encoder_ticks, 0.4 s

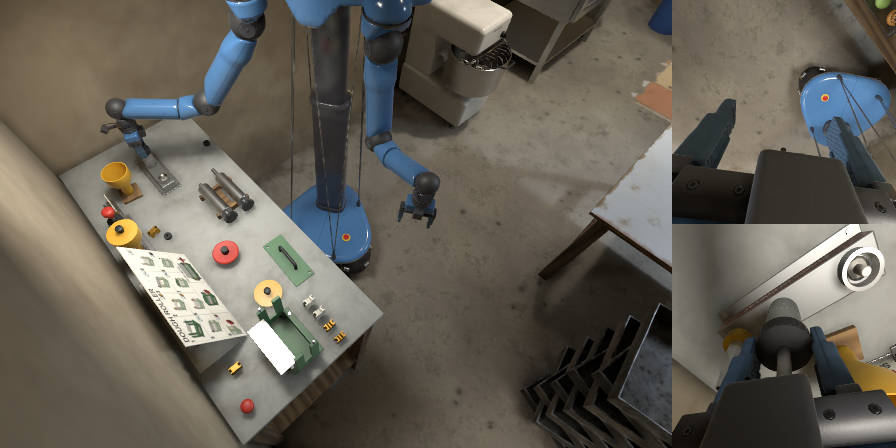R joints 67 28 70 0 -98 168, 289 -696 141, 0 0 -100, 82 58 0, 53. L joints 40 2 113 0 -115 -40, 352 441 174, 0 0 -100, 0 -100 0, 94. Torso joints 833. Base. Camera 1135 342 1380, -50 -12 -86, -26 97 1
2806,2368,2847,2049,929,3962,53,2501,2070,3337,2048,737,1596,94,833,0,0,2048

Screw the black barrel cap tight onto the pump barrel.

2806,2370,2847,2049,927,3962,68,2500,2070,3337,2048,737,1596,94,833,0,0,2048
